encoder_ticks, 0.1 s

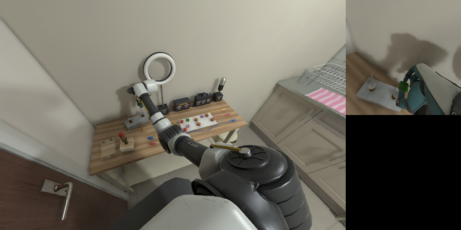R joints 45 2 66 11 -72 9, 672 -206 155, 2 26 -97, 100 -9 0, 13, tips 17 27 107, 17 65 108, 6 45 63, -10 43 56, -22 42 51. Torso joints 455. Base. Head -36 47. Camera 57 -50 697, 55 -39 -74, -59 -81 0
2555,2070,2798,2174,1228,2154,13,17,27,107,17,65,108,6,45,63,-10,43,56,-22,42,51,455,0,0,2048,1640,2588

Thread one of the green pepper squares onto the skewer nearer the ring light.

2552,2071,2788,2176,1241,2152,0,17,36,103,19,54,103,6,45,63,-10,43,56,-21,42,51,455,0,0,2048,1640,2588
